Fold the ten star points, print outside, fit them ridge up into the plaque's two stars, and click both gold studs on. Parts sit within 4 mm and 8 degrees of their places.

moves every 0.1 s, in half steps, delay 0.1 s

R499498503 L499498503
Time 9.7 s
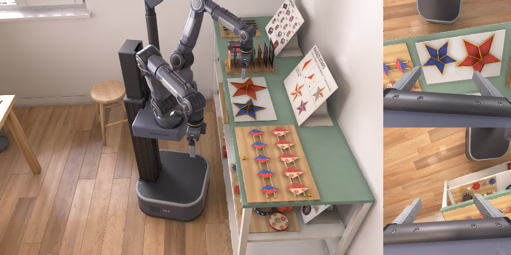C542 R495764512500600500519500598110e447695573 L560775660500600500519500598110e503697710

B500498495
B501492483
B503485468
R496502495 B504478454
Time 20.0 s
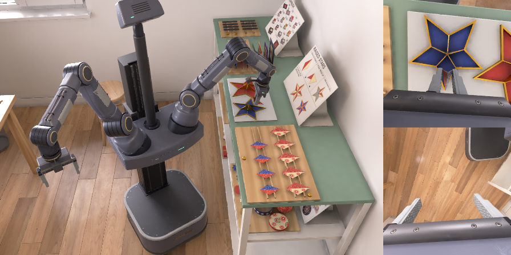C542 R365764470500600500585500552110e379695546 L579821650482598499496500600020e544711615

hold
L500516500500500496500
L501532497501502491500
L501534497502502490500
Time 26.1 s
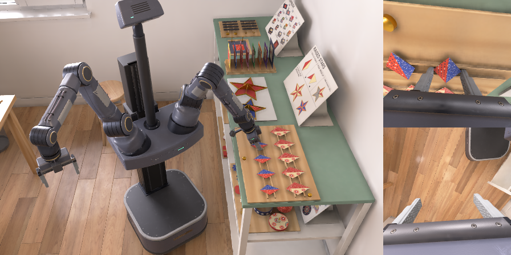C542 R365764470500600500585500552110e379695546 L576830575545589502496500600053e511711561

L501502502
L501500502
hold
L499496503499500498490
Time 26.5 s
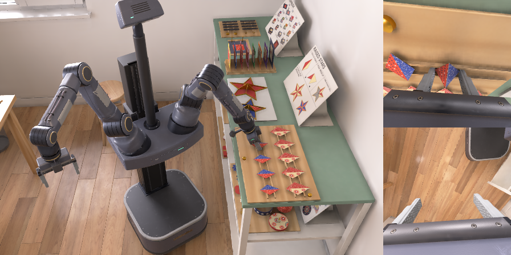C542 R365764470500600500585500552110e379695546 L576831575545589502496500600049e511711560

L499476503500500500490
L499456503501498502490
L503446518499494503500e546432674
L502444532500490504490e522456653
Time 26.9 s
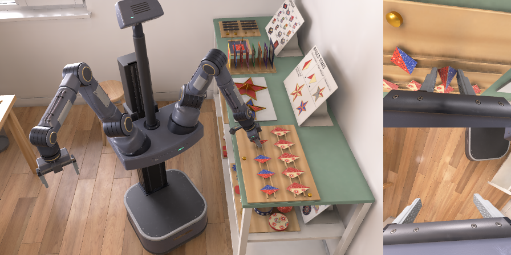C542 R365764470500600500585500552110e379695546 L576823576545589503494500600040e517700585

L496450538499486507490e511474636
L495458567497472514490
L494468604496458521490
L493482624493450525492
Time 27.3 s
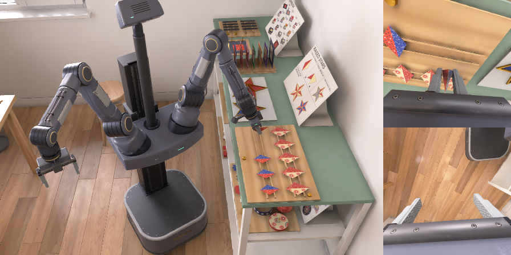C542 R365764470500600500585500552110e379695546 L575813591534594509474500596021e518696614

L492494631489446526500
L491502629487446527500
L493502629485446526500
L493500630483444522500
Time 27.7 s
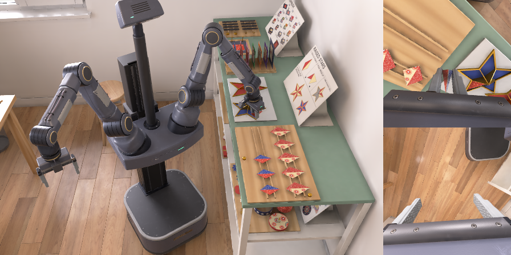C542 R365764470500600500585500552110e379695546 L573813619510599508437500578020e516696623

L495500628480444519500
L494504622479446517500
L497506618478448515500
L500516604479456511500
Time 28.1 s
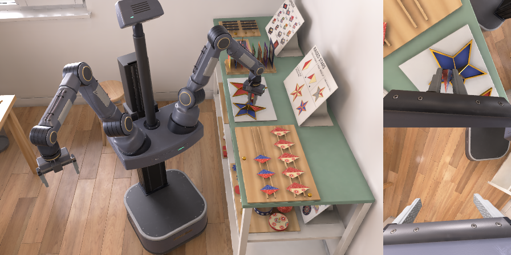C542 R365764470500600500585500552110e379695546 L572814649495599491409499542020e528701617

L499526587481462506500
L498534557488474503500
L499536529496488502500
L499524509500496500500
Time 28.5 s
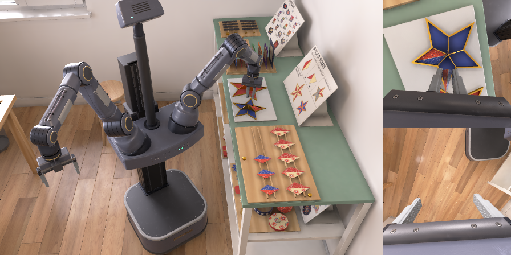C542 R365764470500600500585500552110e379695546 L572821659495598482404500527020e543711620

hold
hold
hold
hold
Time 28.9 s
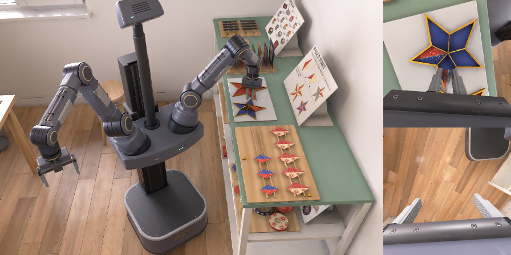C542 R365764470500600500585500552110e379695546 L572821659495598483404500527020e544712620

hold
hold
L499500498
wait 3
L498514501496502502500
L500530500493504503500
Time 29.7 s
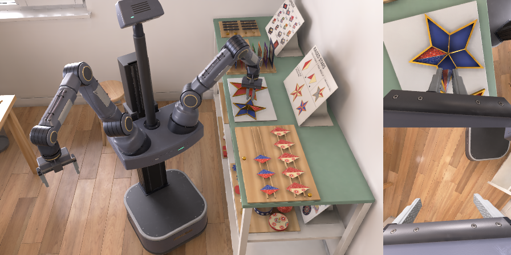C542 R365764470500600500585500552110e379695546 L572822659495598482404500527020e545713620

L500536500492506501500
L500532500494504500500
L498518501
hold
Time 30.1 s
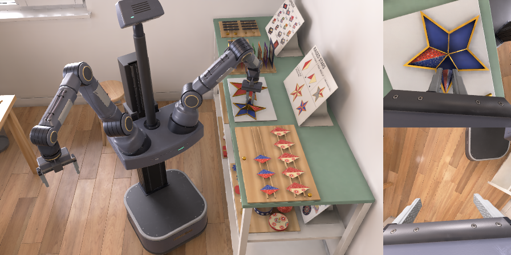C542 R365764470500600500585500552110e379695546 L572829659493597477405500530020e550718623

L497498499500502500500
hold
L500498500500500500519
hold
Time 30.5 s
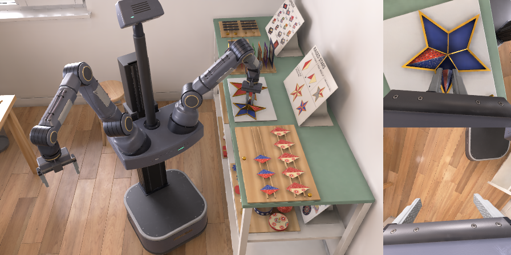C542 R365764470500600500585500552110e379695546 L572829659493597478405500531020e550718623

hold
hold
hold
hold
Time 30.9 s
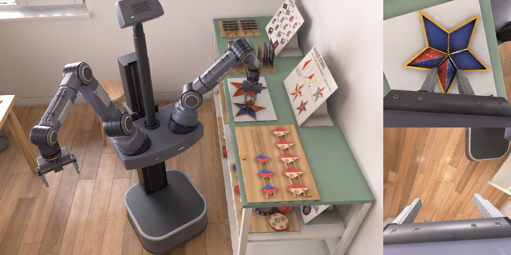C542 R365764470500600500585500552110e379695546 L572829659493597478405500531039e550718623

hold
hold
hold
L498496501500500500529
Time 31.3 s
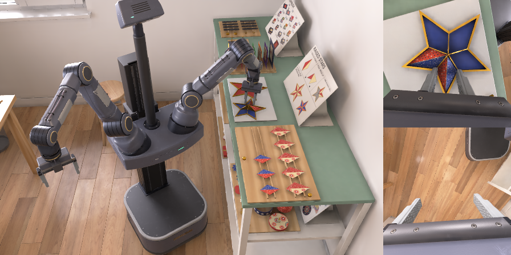C542 R365764470500600500585500552110e379695546 L572829659493597478405500531039e550718623

L498478501
L498456496500502500500
L499440477506508498500
L500434448509516496500
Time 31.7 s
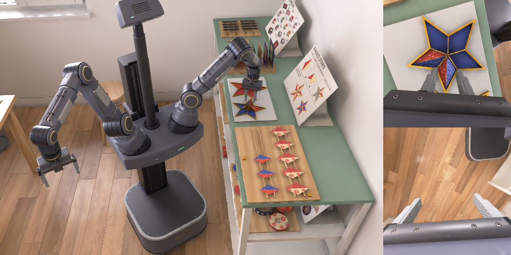C542 R365764470500600500585500552110e379695546 L572819655493598481406500535057e543711620

L499448420513526495500
L500470400518534492500
L502486389520538490500
L503494382518540486500
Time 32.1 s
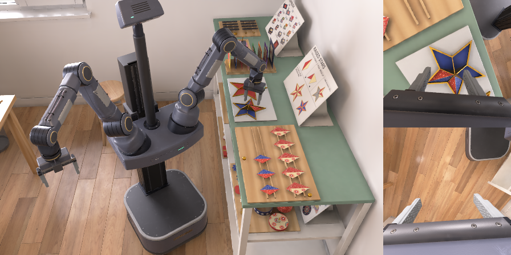C542 R365764470500600500585500552110e379695546 L572813636496600494416500555068e524699618

L504498384516538487500
L504500384515538485500
L504500379515540483500
L504498379514540481500
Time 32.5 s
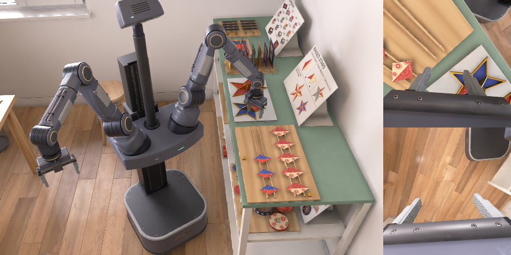C542 R365764470500600500585500552110e379695546 L573813606509599507439500580068e518696618

L506498378514540481500
L507498380511538480500
L508498378509538479500
L505498377506540478500
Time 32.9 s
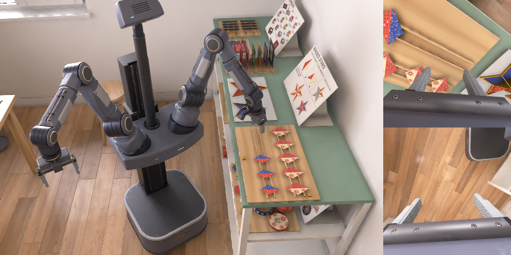C542 R365764470500600500585500552110e379695546 L575813582525596511462499592068e519696605

L505502381504538479500
L505508387504536479500
L504522401503532481500
L503534423501524487500
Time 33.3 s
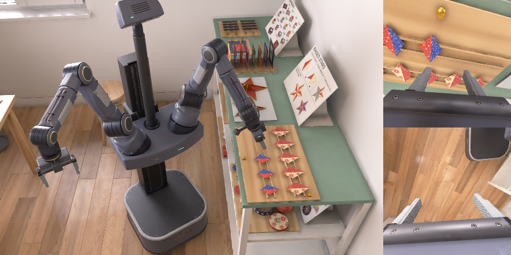C542 R365764469500600500585500552110e379695546 L576815557542591506488499599068e516700584

L502538458499514492500
L501534487
L500520500
hold
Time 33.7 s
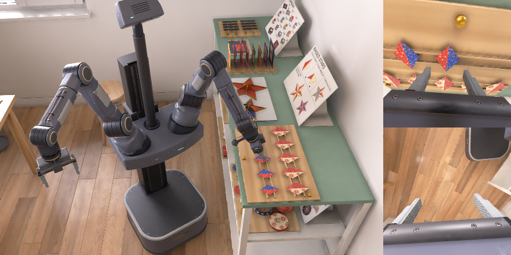C542 R365764470500600500585500552110e379695546 L577822551545589503495500600068e514704573

hold
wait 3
L502500504
hold
hold
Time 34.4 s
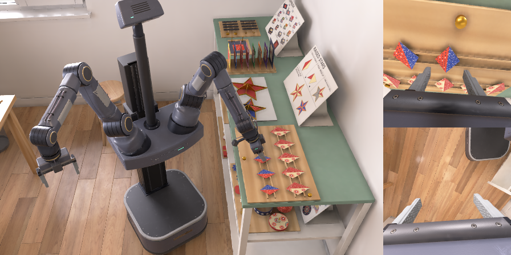C542 R365764470500600500585500552110e379695546 L577822551545589503495500600068e515704573

hold
L499514503500502500500
L498530501
L500536500
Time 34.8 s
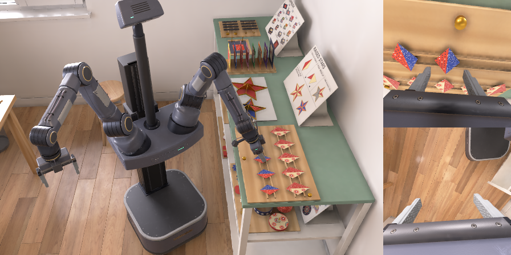C542 R365764470500600500585500552110e379695546 L577826551545589502495500600068e515706570

L500528500499502498500
L499516503
hold
hold
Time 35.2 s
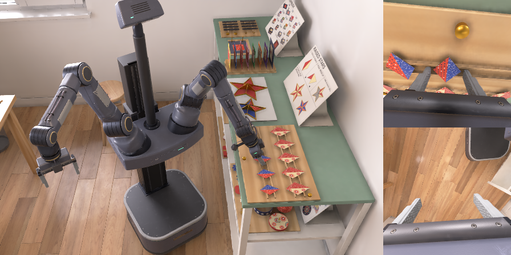C542 R365764470500600500585500552110e379695546 L576830551546589502496500600068e514709564

hold
L501498502500500500481
hold
hold
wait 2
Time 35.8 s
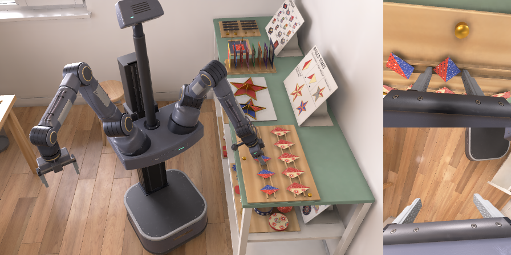C542 R365764470500600500585500552110e379695546 L577830551546589502496500600056e514709564

hold
L499502503
L499504503500500500492
L499506503
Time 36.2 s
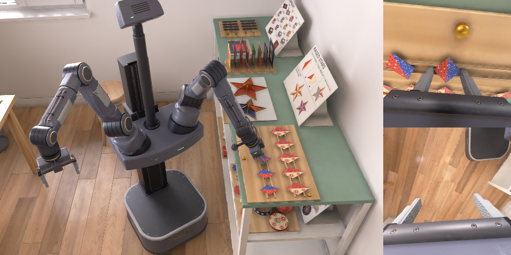C542 R365764470500600500585500552110e379695546 L576830551546589502496500600054e514710564

hold
hold
L501498502
hold
L501486502498500501490
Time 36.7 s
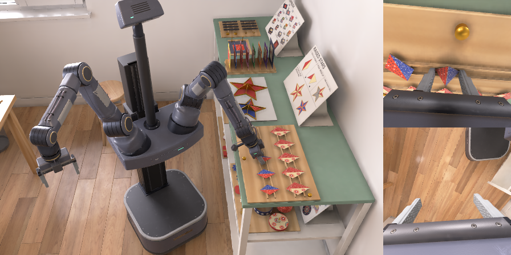C542 R365764470500600500585500552110e379695546 L577831551546589502496500600049e514710564

L501464502498500501490
L500442515500506504490
L498426538501516508490
L497432566501526513490
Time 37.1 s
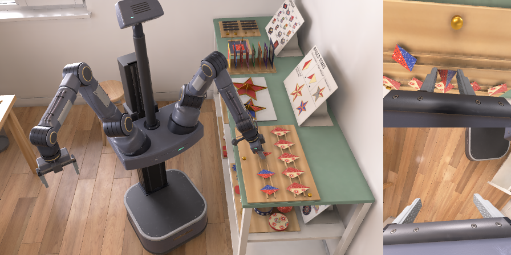C542 R365764469500600501585500552110e379695546 L576817556542591498505500600037e517701581

L496456588501534519490
L495480597505538522490
L496490599507542521490
L495496597506542519490
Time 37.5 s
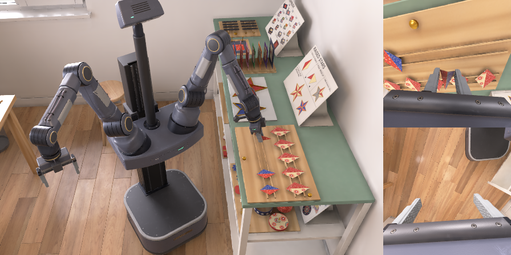C542 R365764470500600500585500552110e379695546 L575813575527596492530500596030e521697613

L495500602508542520500
L494500611513544521490
L493500620515548520493
L493500630517552521500
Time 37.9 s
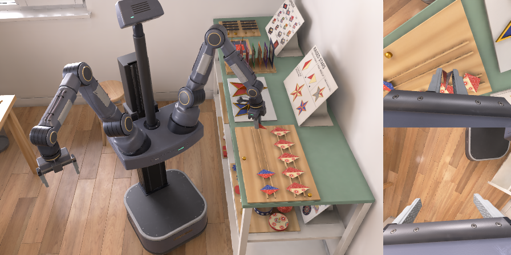C542 R365764470500600500585500552110e379695546 L574813598510599493559500581020e519697622

L494502637519556520500
L498504635521554519500
L498510631524552516500
L498518616522546511500
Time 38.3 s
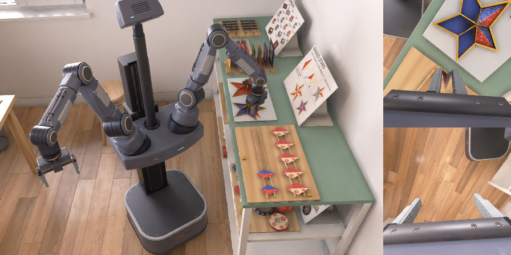C542 R365764470500600500585500552110e379695546 L573814627495600506586501552020e522698621

L500528593518536508500
L500536558512522504500
L499534524507510501500
L499520509
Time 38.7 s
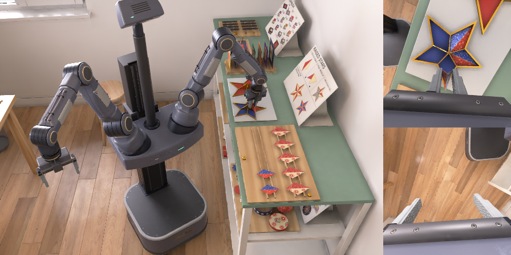C542 R365764470500600500585500552110e379695546 L572821641493598517593500535020e530702619

hold
L500500500
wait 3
L497500499
hold
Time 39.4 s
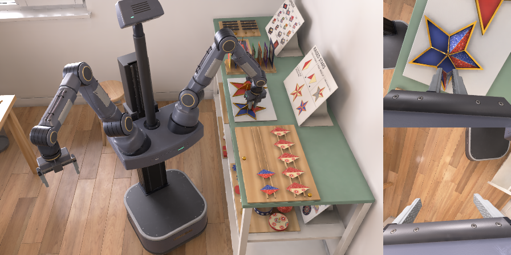C542 R365764470500600500585500552110e379695546 L573822641493598517594500535020e530702619

hold
L500500500
L500514500495502498500
L501528497492504497500
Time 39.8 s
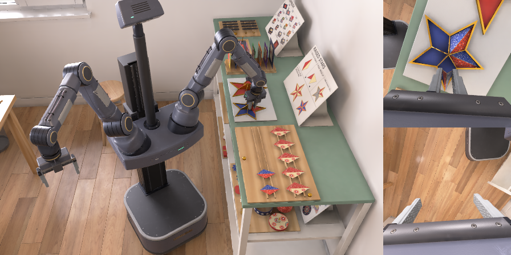C542 R365764470500600500585500552110e379695546 L572824641494599515594500534020e531702619

L499534498492504497500
L500530500492504497500
L500516500494502496500
hold
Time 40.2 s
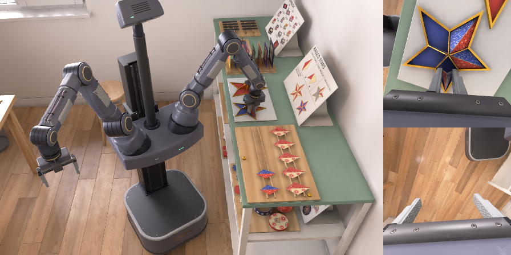C542 R365764470500600500585500552110e379695546 L573829640497599511595500532020e535705620

L498500501
L498500501
L498500501500500500519
hold
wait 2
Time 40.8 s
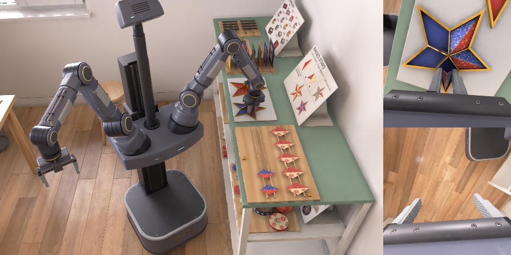C542 R365764470500600500585500552110e379695546 L573829640497599510595499532020e535705620

L500498500
hold
hold
hold
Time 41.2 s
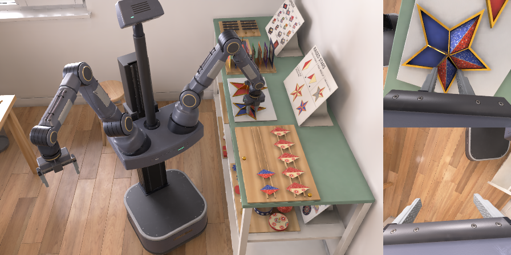C542 R365764470500600500585500552110e379695546 L573829640497599510595499532039e535705620

hold
hold
hold
L498478501500500500529
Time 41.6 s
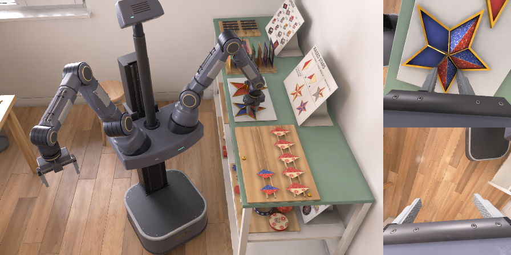C542 R365764470500600500585500552110e379695546 L573829640497599510595499532039e535705620

L498454496498498501500
L500436470496490500500
L501434439492482497500
L501450409489472494500
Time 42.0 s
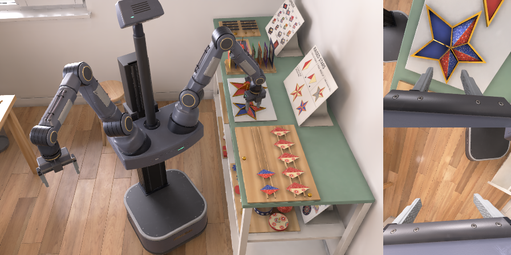C542 R365764470500600500585500552110e379695546 L573816631498600506591499541068e524699622

L501470387486464493500
L502486374484458492500
L504494373483458490500
L504500373485458489500
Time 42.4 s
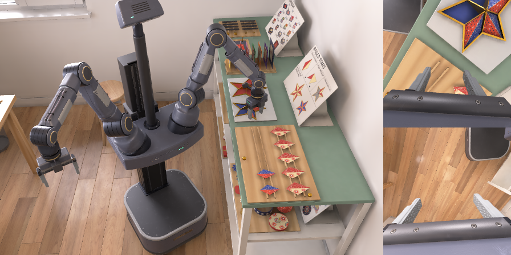C542 R365764470500600500585500552110e379695546 L574813607504600496577499564068e519697622

L504500373486458486500
L504498373486458486500
L505498372488458486500
L506498374489458483500
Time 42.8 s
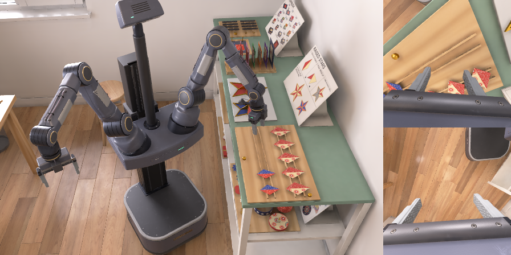C542 R365764470500600500585500552110e379695546 L575813578517598491553499585068e522698615

L505498377490458482500e505504418
L504498375490456482500
L505498377492458482500
L506502383494458481500
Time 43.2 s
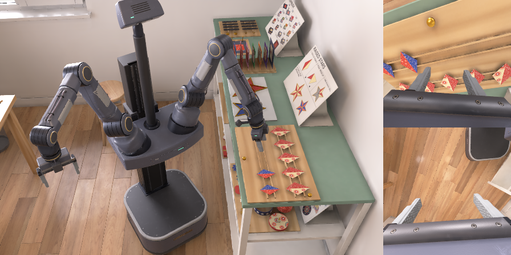C542 R365764470500600500585500552110e379695546 L577813547535594494519499598068e522699594

L504508390495460483500
L503520408496468486500
L504534425499474487500
L502540458499484492500
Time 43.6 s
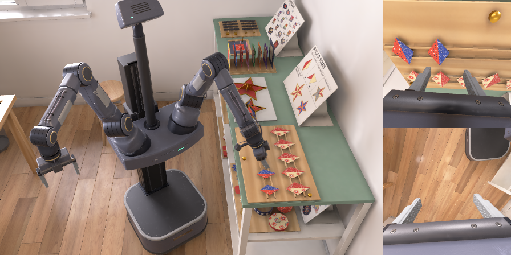C542 R365764469500600500585500552110e379695546 L578817530544590502498499600068e515708568

L500536485498494496500
L500520500
hold
L500500504
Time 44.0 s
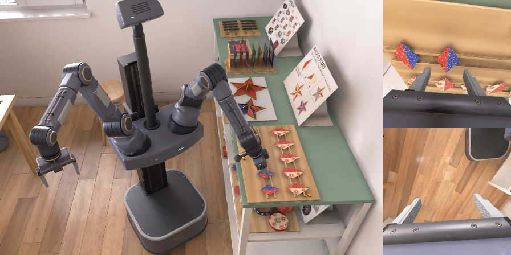C542 R365764470500600500585500552110e379695546 L578822527545589503495500600068e514711562

hold
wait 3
L500498504
hold
hold
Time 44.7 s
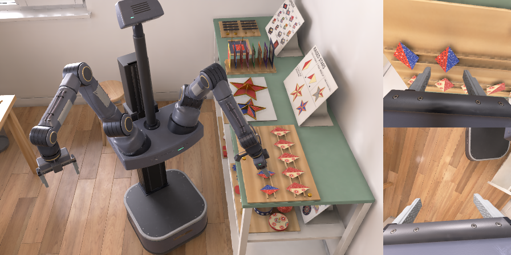C542 R365764470500600500585500552110e379695546 L578822528545589502495500600068e514711562

L501500502
hold
L501508502
L500522500
L500532500
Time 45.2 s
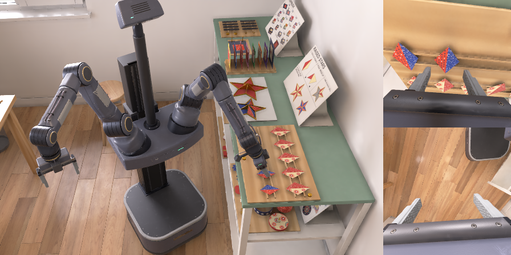C542 R365764470500600500585500552110e379695546 L578826527545589503495500600068e514712560

L501534497500502500500
L500524500
L501510502
hold
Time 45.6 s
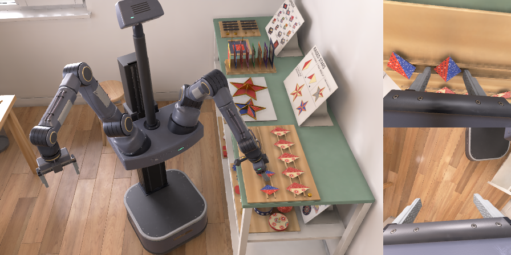C542 R365764469500600500585500552110e379695546 L578830527545589502496499600068e515716557

hold
hold
L498498501498500501481
hold
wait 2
